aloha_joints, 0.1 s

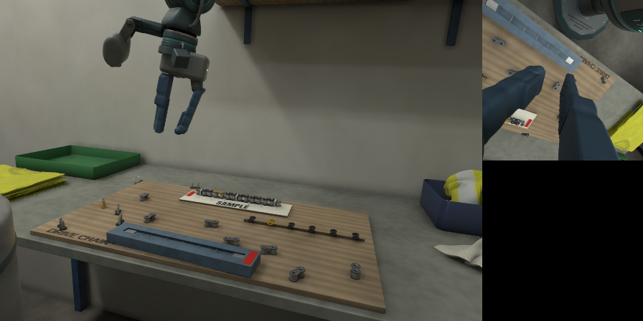R joints 41 15 118 8 56 -54, 356 -246 263, -4 19 -98, -14 97 19, 24. Torso joints 224. Base. Camera -247 -481 345, 97 13 -22, 14 -99 5
[0.718, 0.256, 2.060, 0.141, 0.986, -0.947, 0.27, 0.224, 0.000, 0.000, 0.000]

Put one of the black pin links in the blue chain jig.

[0.615, 0.283, 2.077, 0.212, 0.967, -0.929, 0.27, 0.224, 0.000, 0.000, 0.000]
